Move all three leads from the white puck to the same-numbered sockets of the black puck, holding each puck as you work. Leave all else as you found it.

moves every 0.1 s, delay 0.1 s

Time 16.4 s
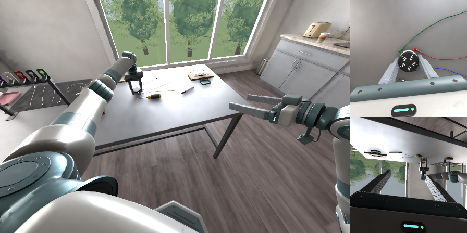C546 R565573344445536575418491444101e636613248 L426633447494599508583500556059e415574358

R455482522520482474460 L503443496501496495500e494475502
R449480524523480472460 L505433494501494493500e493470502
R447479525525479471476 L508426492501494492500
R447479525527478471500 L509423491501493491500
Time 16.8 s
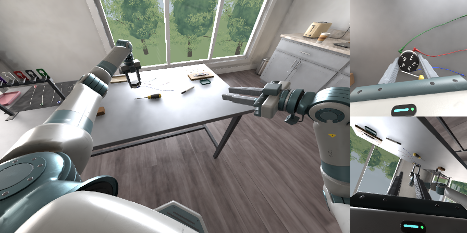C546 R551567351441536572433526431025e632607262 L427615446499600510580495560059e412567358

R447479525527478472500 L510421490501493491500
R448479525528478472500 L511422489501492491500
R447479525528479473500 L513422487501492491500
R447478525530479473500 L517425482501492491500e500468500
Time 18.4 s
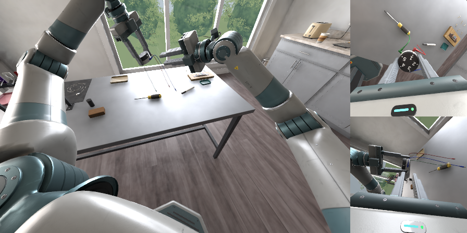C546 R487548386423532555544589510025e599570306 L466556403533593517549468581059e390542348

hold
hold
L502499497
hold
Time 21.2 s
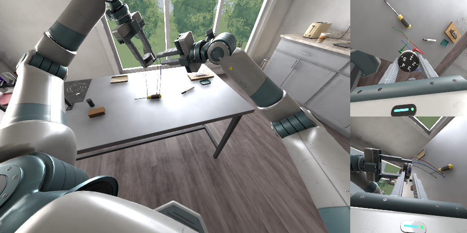C546 R484548387423531556544589511025e596571307 L470556399535592516547467582059e389542347

hold
hold
hold
hold
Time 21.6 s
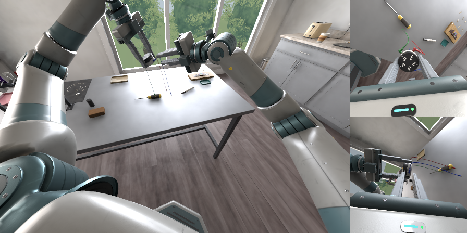C546 R484548387423531556544589511025e596571307 L470556399535592516547467582059e389542347

hold
hold
hold
hold
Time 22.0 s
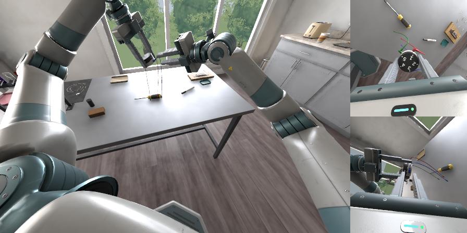C546 R484548387423531556544589511025e596571307 L470556399535592516547467582059e389542347

hold
hold
hold
hold
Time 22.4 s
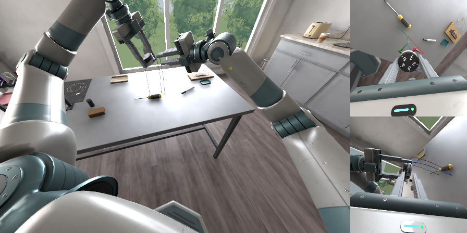C546 R484548387423531556544589511025e596571307 L470556399535592516547467582059e389542347

hold
hold
hold
hold
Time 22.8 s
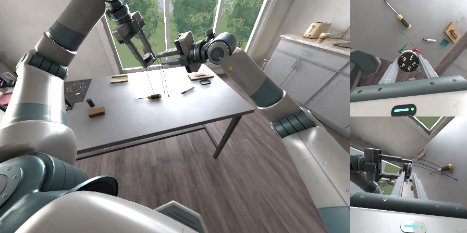C546 R484548387423531556544589511025e596571307 L470556399535592516547467582059e389542347

hold
hold
R497500502500500500496
R493502506
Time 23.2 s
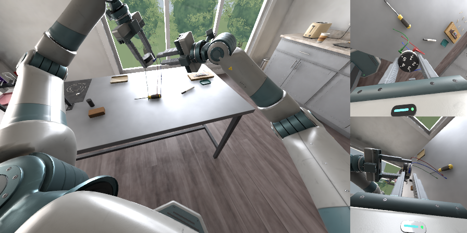C546 R484548387423531556544589511024e596571307 L470556399535592516547467582059e389542347

R488504510
R486505512
R486506511
R487505509
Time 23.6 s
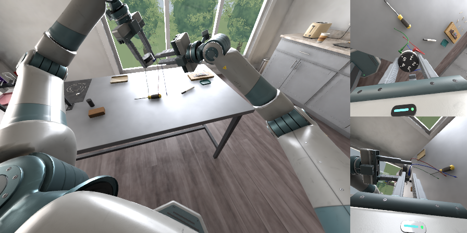C546 R481550391423531556544589511021e593570309 L470556399535592516547467582059e389542347

R490504507
R492502505
hold
hold
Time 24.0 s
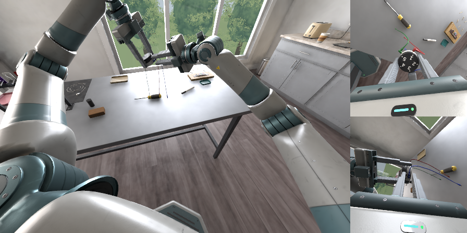C546 R477551394423531556544589511021e589570310 L470556398535592516547467582059e389542347

hold
R501499498500500500479
hold
hold
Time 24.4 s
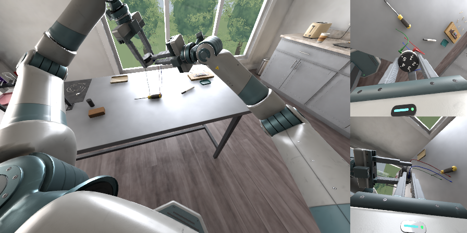C546 R477552394423531556544589511007e588570310 L470556398535592516547467582059e389542347

hold
hold
hold
hold
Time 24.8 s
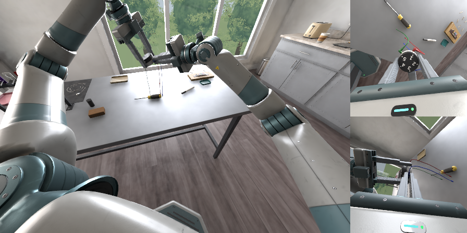C546 R477552394423531556544589511007e588570310 L470556398535592516547467582059e389542347

hold
R500499498
hold
hold
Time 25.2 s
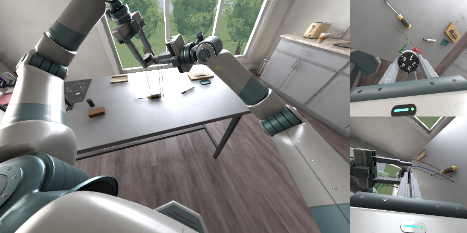C546 R477552394423531556544589511007e588570310 L470556398535592516547467582059e389542347

hold
R503498496
R507496493
R511494491e507505497
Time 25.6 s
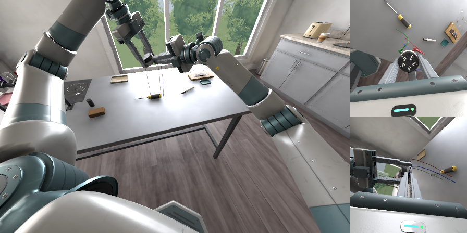C546 R477552394423531556544589510007e588570310 L470556398536592516547468582059e389542347

R513492489e509503497
R510489489
R505486491
R498486494
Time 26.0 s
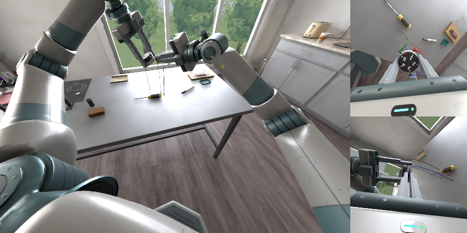C546 R480549391423531556544589510007e591570309 L470555398536592516547468582059e389542347

R495487496
R494491498
R494495500
hold
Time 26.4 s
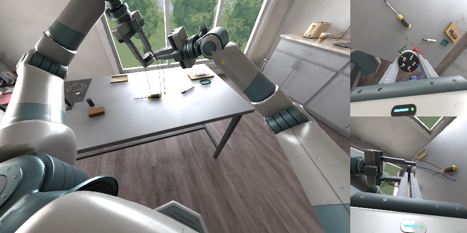C546 R479545391423531556544589510007e590568310 L470555399535592516547467582059e389542347

hold
hold
hold
hold
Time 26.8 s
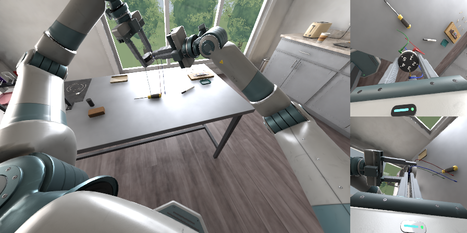C546 R478545391423531556544589510007e589567310 L470555398535592516547467582059e389542347

hold
R501499499
R500500500500501499500
R498500501
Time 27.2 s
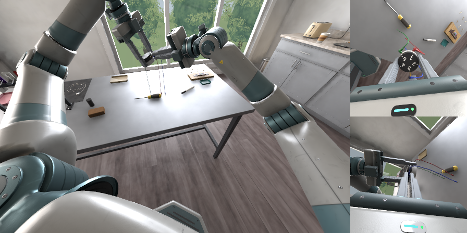C546 R478545391423531556544589510007e589567310 L470555398535592516547467582059e389542347

R496501502
R495501503
R495501503
R496501502
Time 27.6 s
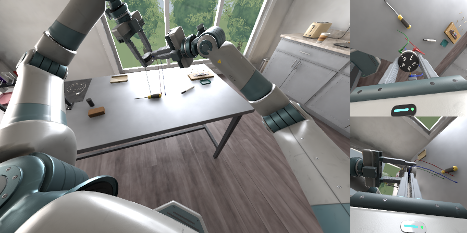C546 R477546392424532556545589510007e588567311 L470555399535592516547467582059e389542347

hold
hold
hold
hold
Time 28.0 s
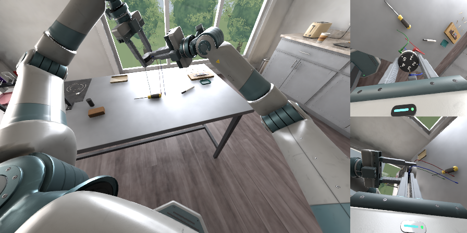C546 R476546393424532556545589510007e587567311 L469555399535592516547467582059e389542347

hold
hold
R498500500
hold
R498500500
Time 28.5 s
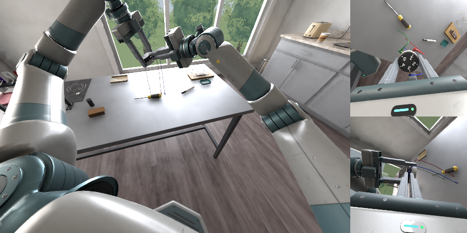C546 R476546393424532556545589510007e587567311 L469555399535592516547467582059e389542347

R498500500
R498500500500500500518
hold
hold
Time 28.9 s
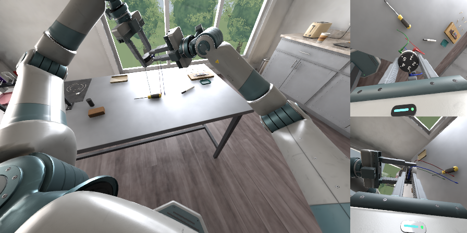C546 R475547393424532556545589510025e587567311 L470555399535592516547467582059e389542347

hold
R502498497
R508496493 L501498499501502500500e500499500
R515494488 L501498499502506500500e500499500
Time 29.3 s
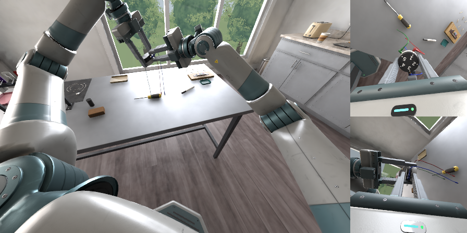C546 R475547393424532556545589510025e586567311 L470555398535592516547467582059e389542347

R521495484 L501498499506517501500
R523498483 L501498498511529503500
R520503486501499501500 L500499498516541504500
R515506489 L500499498520549504500
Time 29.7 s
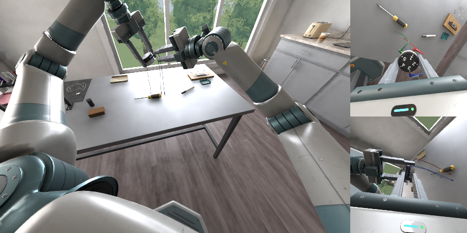C546 R481546389424532556545589510025e592567310 L470555399537591516563463568059e389542347

R509506493 L500500499522554504500
L500499499524555504500e495506497
L501498499525556504500
L501498498526555504500
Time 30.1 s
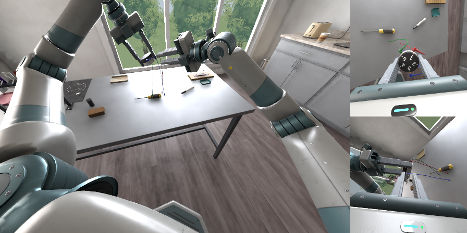C546 R484548387423531556544589511025e596570307 L470556399542589514589456512059e388545346

L501498498527555504500
L500499498528555504500
L500499499529555504500
L500499499529555504500
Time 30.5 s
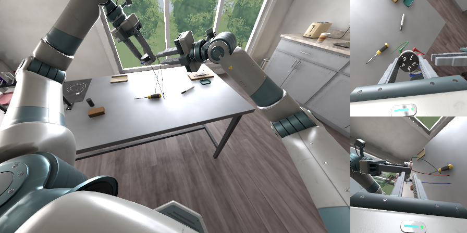C546 R484548387423531556544589511025e596570308 L470555399547587513577466446059e386546346

L500498499529554503500
L501498498529551503500e497506498
L501498498526544502500
L501499498521535502500
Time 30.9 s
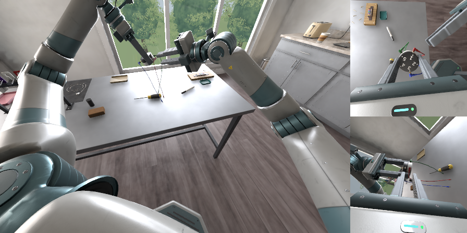C546 R484548387423531556544589511025e596570307 L470556399552585512533493406059e385549345

L501499498513522501500
hold
L501498498503504500500
hold
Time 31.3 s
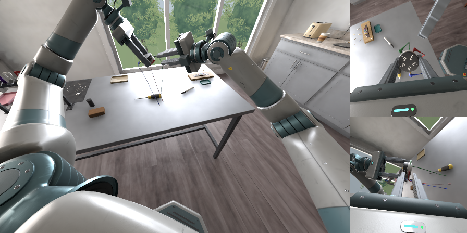C546 R484548387423531556544589511025e596571307 L470556399554584511508508401059e385550345

L500498498
hold
hold
hold
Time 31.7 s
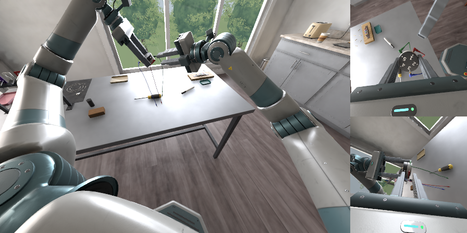C546 R484548387423531556544589511025e596571307 L470556399554584511508509401059e384551344

hold
R496501500500500500497
R491503502
R486506505
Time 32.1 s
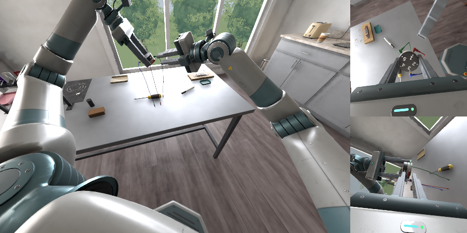C546 R484549388423531556544589511022e596571308 L470556399554584511508509401059e384551344

R483508507 L500498498500501500500
R483508508
R485506507 L501498498
R489504506
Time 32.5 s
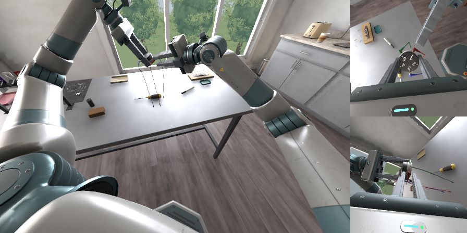C546 R478551390423531555544589511022e591571309 L470556399554584511507508401059e384551344

R492502504
hold
hold
R500499499
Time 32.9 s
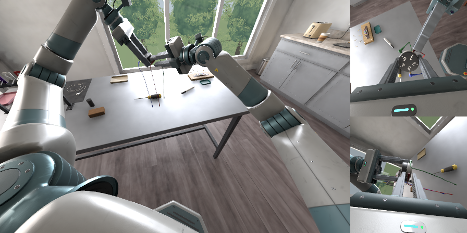C546 R476552392423531555544589511022e588571310 L470556399554584511507508401059e385551345

R500499499500500501479
hold
hold
hold
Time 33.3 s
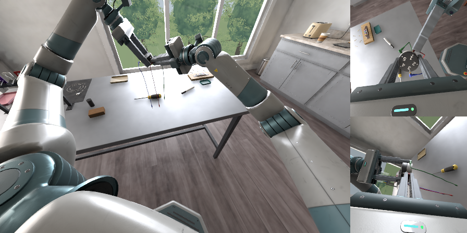C546 R475553392423531555543589511007e588572310 L470556399554584511507508401059e385551345

R501498498
hold
hold
hold
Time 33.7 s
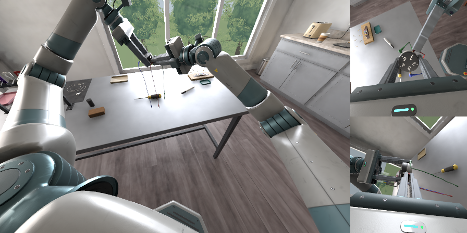C546 R476553392423531555543590511007e588572310 L470556399554584511507508401059e385551345

hold
hold
R504497496
R507496493
